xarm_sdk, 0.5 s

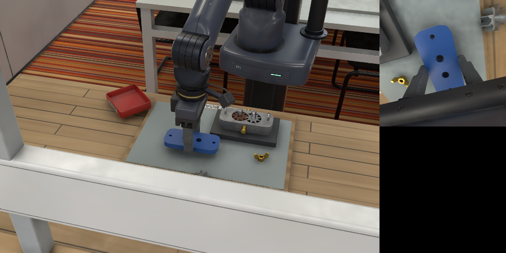R 606 -15 885, 0 0 -100, 99 14 0, 56. Camera 1337 273 1544, -73 -29 -62, -37 93 0
arm.set_servo_cartesian([606.2, -15.2, 885.3, 179.8, -0.2, 97.8])
arm.set_gripper_position(429)

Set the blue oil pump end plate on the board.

arm.set_servo_cartesian([606.4, -14.2, 868.1, 179.6, -0.2, 97.9])
arm.set_gripper_position(329)
